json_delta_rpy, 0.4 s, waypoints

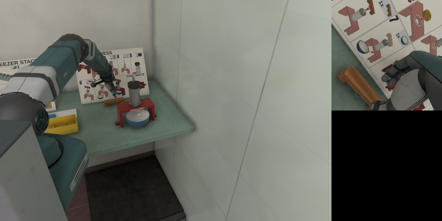R 822 20 897, 11 -27 -96, 92 39 0, 40, tips 15 19 124, 21 74 125, 4 75 125. Base. Camera -315 -331 1525, 84 3 -54, 5 -100 2

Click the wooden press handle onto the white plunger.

{"arm": {"position": {"x": 0.0, "y": 8.1, "z": -46.0}, "rotation": {"roll": 0.0, "pitch": 0.1, "yaw": 0.5}, "thumb": {"thumb_x": 0.0, "thumb_y": -0.2, "thumb_z": -0.1}, "index": {"index_x": 0.0, "index_y": 0.7, "index_z": -0.2}, "middle": {"middle_x": -0.5, "middle_y": -0.7, "middle_z": -0.3}}}
